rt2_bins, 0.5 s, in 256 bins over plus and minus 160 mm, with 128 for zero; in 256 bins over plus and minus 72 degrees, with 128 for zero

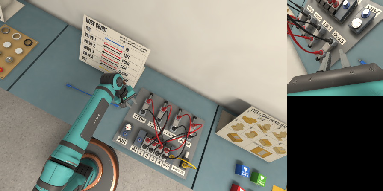R 579 69 121, 17 -54 -82, -91 23 -34, 27. Base. Camera 369 -26 961, 33 9 -94, 68 -72 17

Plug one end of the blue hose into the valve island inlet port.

0 117 150 116 163 84 43 185 128 128 128
